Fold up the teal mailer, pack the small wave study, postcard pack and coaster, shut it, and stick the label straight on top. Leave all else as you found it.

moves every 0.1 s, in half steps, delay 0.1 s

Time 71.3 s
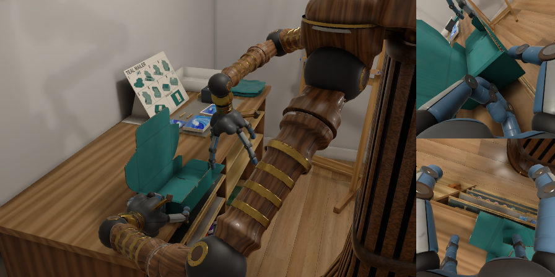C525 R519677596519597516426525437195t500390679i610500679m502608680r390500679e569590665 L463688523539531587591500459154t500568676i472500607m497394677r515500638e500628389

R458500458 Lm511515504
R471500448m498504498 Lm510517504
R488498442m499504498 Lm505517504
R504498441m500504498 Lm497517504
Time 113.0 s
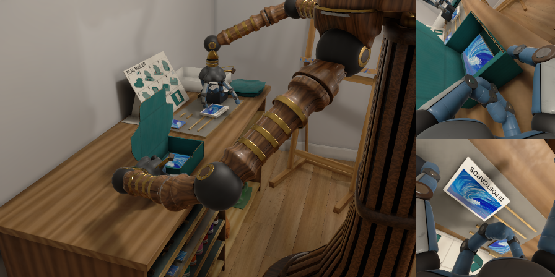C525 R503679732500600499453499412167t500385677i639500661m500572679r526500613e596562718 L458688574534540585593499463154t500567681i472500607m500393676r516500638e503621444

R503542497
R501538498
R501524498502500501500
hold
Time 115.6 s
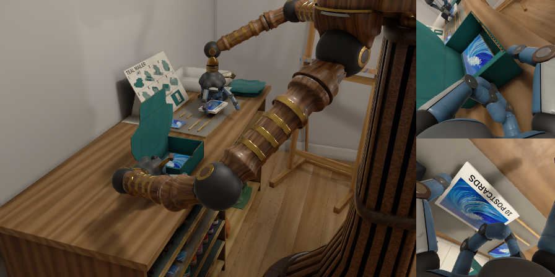C525 R502682730499600500453500412134t500408680i639500661m500562682r526500613e596564718 L458688574534540585593499463154t500567681i472500607m500393676r516500638e503621444

R482470403501492498500
R479480395500494500500
R478484392498494499500e461492489 Le496502505
R479480395498492499500e454488486
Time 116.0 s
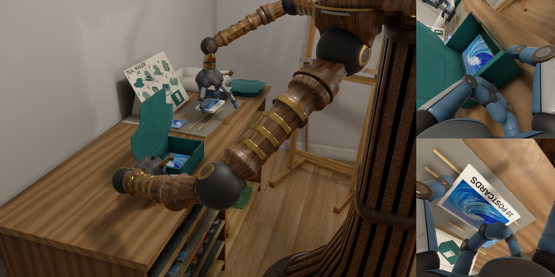C525 R498675711499600501457500410134t500411680i639500661m500565682r526500613e593558717 L458688573534540585593499463154t500567681i472500607m500393676r516500638e503621444

R479482393498492499500e453490484 Le499502504
R479484393500494500500e449496482
R479484393500494500500e448498480 Le497506501
R477480394497494501500e443492476
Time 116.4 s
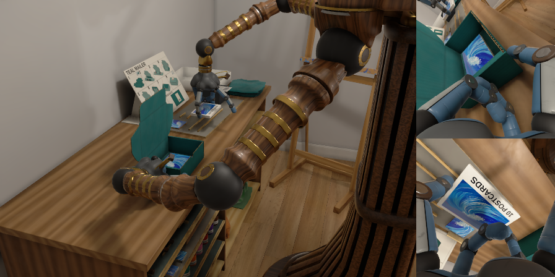C525 R494672688500600501461501408134t500411680i639500661m500565682r526500613e584554714 L458688573534540585593498463154t500567681i472500607m500393676r516500638e503621445

R479488395498494499500
R474484397500494500500
R475490400e434504466
R471492403498496499500e435504464
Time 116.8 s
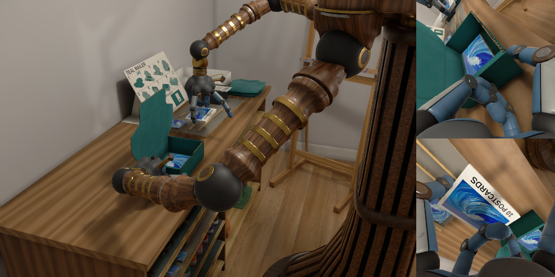C525 R489668668500600501465500406134t500411680i639500661m500565682r526500613e572553709 L458688573534540585593499463154t500567681i472500607m500393676r516500638e503622444

R470494402e435514462
R469496404e433516457
R470498407e433512452
R467498408e434514449
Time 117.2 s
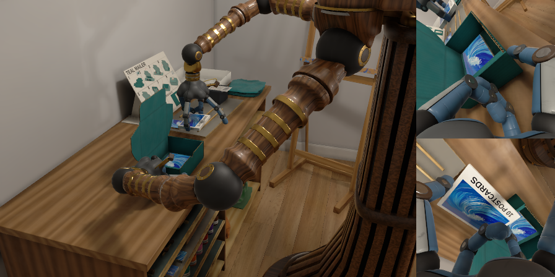C525 R481667644500600500467500406134t500411680i639500661m500565682r526500613e558554700 L458688573534540585593499463154t500567681i472500607m500393676r516500638e503621444

R467498408e434518444
R467498408499500502500e435516440
R465496407e440512440
R467498408e441516436
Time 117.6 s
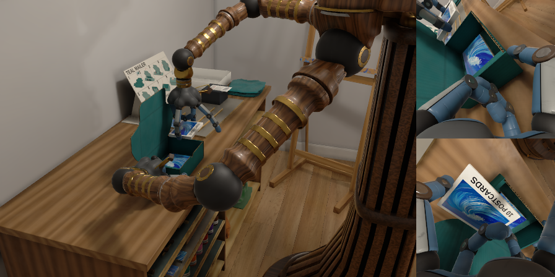C525 R473667623500600500467500406134t500411680i639500661m500565682r526500613e544556689 L458688573534540585593499463154t500567681i472500607m500393676r516500638e503621444

R467498408e443518432
R470510417e450528435
R473526432e456532438
R480546453
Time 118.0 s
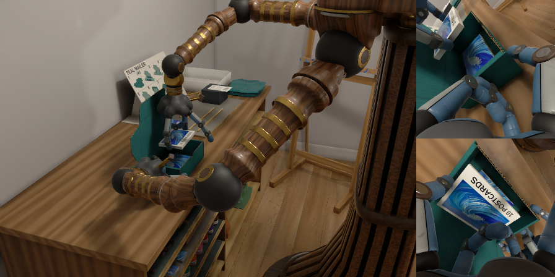C525 R465668603500600500467500406134t500411680i639500661m500565682r526500613e532559675 L458688573534540585593499463154t500567681i472500607m500393676r516500638e503621444

R488560480
R496566500 L502500501499500502500
R498560506e493538484
R499550504
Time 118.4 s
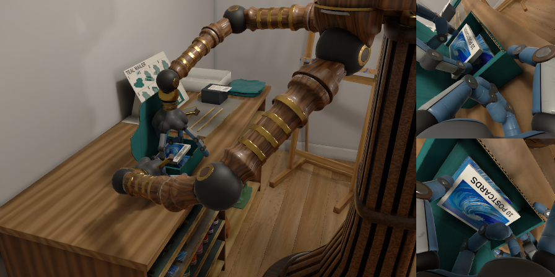C525 R462681597501600500467500406134t500411680i639500661m500565682r526500613e527569667 L458688573534540585593499463154t500567681i472500607m500393676r516500638e503621444

R502538501
R502524501
hold
R504500501 L504498501
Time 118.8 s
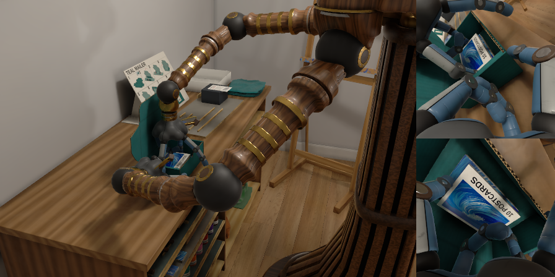C525 R461690597500600500467500406134t500411680i639500661m500565682r526500613e527574666 L458688573534540585593499463154t500567681i472500607m500393676r516500638e503621444

hold
hold
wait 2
R503498503
hold
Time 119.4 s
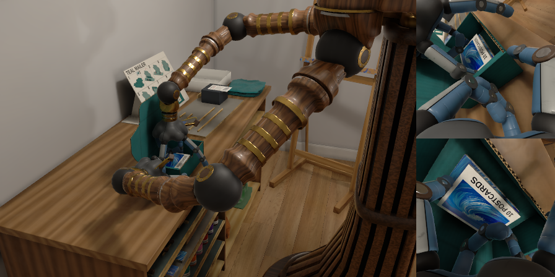C525 R461690597500600500467500406134t500412680i639500661m500565682r526500613e527574666 L458688573534540585593499463154t500567681i472500607m500393676r516500638e503621444

hold
R504500501
hold
Rt500491499i493500505m500509500
Rt500487497i492500505
Rt500486497i492500505m500509500
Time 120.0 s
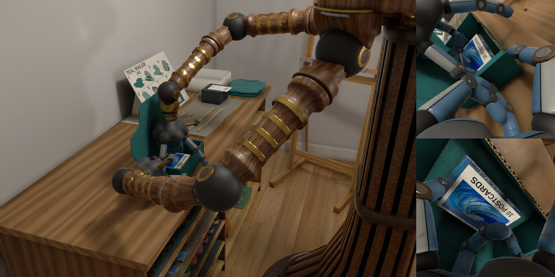C525 R461690598500600500467500406139t500409680i636500663m500568682r526500613e527574666 L458688573534540585593499463154t500567681i472500607m500393676r516500638e503621444

Rt500488497i493500505m500507500
Rt500497500i495500504m500503499
Rt500504502i495500504m500503499
Rt500508502i493500504m500503498
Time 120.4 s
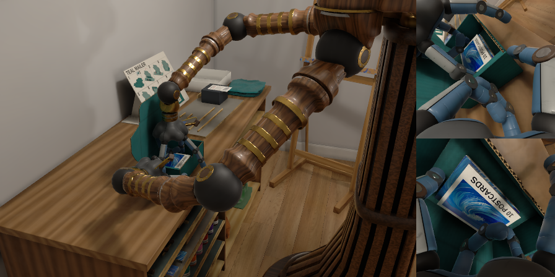C525 R462690598500600500467500406160t500396677i628500669m500575682r526500613e527574666 L458688573534540585593499463154t500567681i472500607m500393676r516500638e503621444

Ri492500504
Rt500504500i493500504m500501499
Ri494500503m500499499
Ri495500503
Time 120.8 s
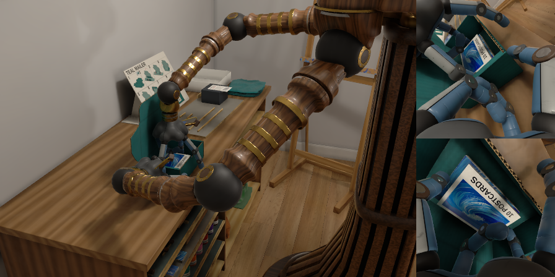C525 R461690598500600500467500406154t500404679i620500674m500578680r526500613e527574666 L458688573534540585593499463154t500567681i472500607m500393676r516500638e503621444

Ri494500503
Ri495500503m500498499
R502490501
R506456500
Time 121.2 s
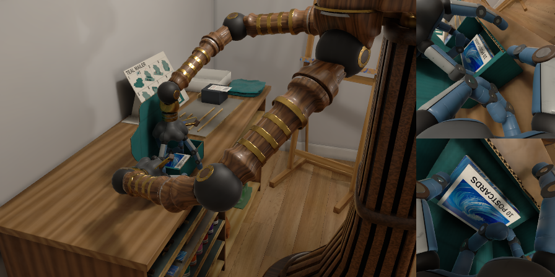C525 R462690598500600500467500406152t500404679i614500677m500575679r526500613e527574666 L458688573534540585593499463154t500567681i472500607m500393676r516500638e503621444

R511418500e500452511
R514400503e504438517
R518404514e513444527
R525432546e528462543
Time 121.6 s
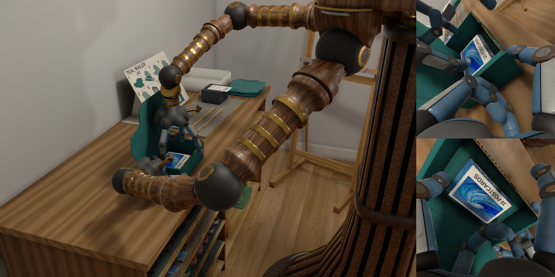C525 R464673598499600500467500406151t500404679i613500678m500574679r526500613e528564670 L458688573534540585593499463154t500567681i472500607m500393676r516500638e503621444

R533462580e543474560 Le497500507
R539482599e555484569
R541496604e556492565
R541496604e560490562
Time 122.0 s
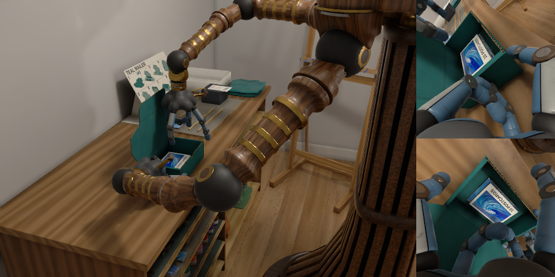C525 R470666615499600500467499406151t500404679i613500678m500575679r526500613e538556682 L458688573534540585593499463154t500567681i472500607m500393676r516500638e503621444

R542498602e561492558
R540498601e562492554
R539496603e564492551
R535496604501494498500e562498546
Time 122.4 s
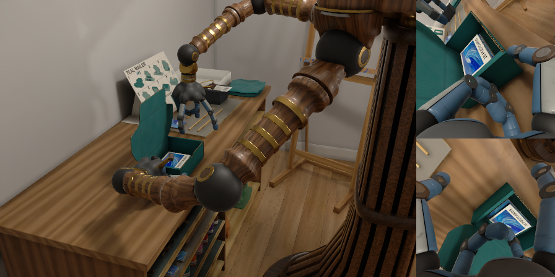C525 R479665637499600500467499406151t500404679i613500678m500575679r526500613e552553696 L458688573534540585593499463154t500567681i472500607m500393676r516500638e503622444

R526496605501486498500e559498540
R512496595500474500500e543502528
R500496584502466501500e529504518
R490496569502464501500e512504507
